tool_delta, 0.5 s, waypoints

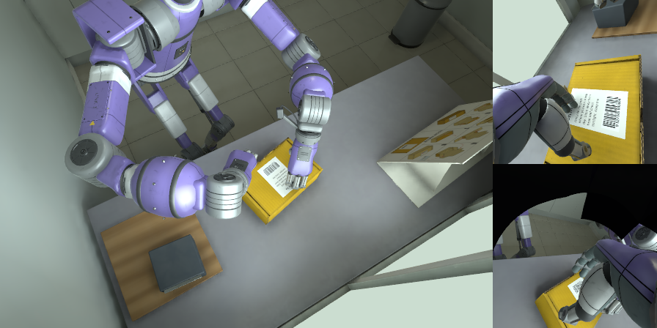R -6 731 301, 2 100 6, 30 -7 95, 62, tips 15 8 124, 21 85 126, 3 85 125, -13 86 122. L 157 840 367, 2 99 15, 14 -15 98, 63, tips 15 -8 124, 21 -86 125, 4 -86 125, -12 -86 122. Base. Camera 935, 2 91 42, 100 -3 0

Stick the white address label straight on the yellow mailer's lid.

R500500500500500500499t500500500i500501500m500500500r500501500 L487580451522500502499t500500500i500501500m500500500r500501500 B500500500
